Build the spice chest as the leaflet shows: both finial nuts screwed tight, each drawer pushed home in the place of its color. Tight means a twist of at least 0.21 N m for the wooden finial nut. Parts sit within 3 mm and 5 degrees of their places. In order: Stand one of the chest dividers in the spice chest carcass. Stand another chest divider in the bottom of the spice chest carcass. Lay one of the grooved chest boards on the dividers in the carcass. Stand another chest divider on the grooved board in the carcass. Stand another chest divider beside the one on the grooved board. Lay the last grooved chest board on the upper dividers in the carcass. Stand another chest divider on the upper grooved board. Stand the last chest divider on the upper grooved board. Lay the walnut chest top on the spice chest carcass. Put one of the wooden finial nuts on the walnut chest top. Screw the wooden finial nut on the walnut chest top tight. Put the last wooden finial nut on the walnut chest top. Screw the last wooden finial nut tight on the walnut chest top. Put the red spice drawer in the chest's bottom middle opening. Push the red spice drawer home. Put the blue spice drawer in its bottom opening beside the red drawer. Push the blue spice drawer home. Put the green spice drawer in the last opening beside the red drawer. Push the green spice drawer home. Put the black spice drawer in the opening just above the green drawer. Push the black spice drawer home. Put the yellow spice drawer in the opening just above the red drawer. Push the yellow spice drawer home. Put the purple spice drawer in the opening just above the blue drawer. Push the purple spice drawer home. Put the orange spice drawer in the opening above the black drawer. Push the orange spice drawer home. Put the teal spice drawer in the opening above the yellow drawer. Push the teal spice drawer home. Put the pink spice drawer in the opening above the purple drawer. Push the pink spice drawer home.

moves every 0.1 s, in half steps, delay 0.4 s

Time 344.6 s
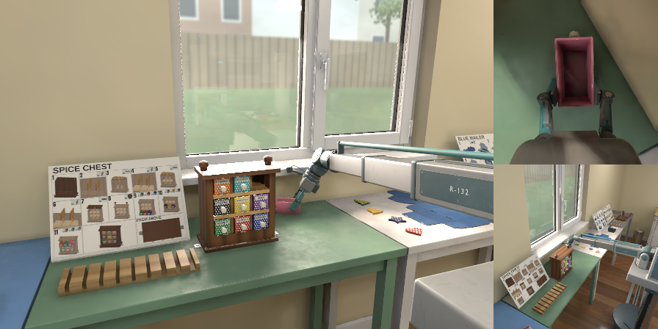C513 R551620587451587508517500599054e585568558

R517498464500430500500
R517516473499432502500
R515530481499444502500
R509536491499464502500
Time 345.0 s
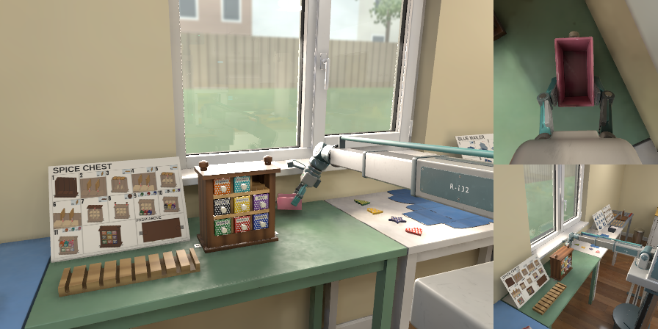C513 R552614584450587503505500600054e586563558

R505534496
R503524499
hold
hold
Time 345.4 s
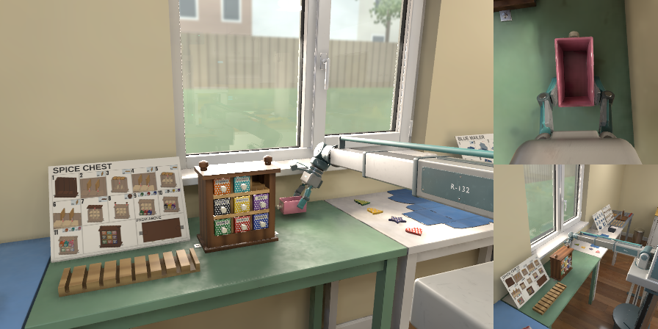C513 R554616579452587485470500595054e587564563

hold
R500502500500500500515
hold
hold
hold
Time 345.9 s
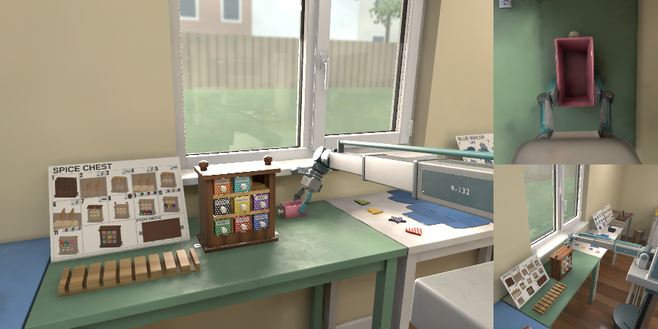C513 R555620579453586483465500594054e587568565

hold
hold
hold
hold
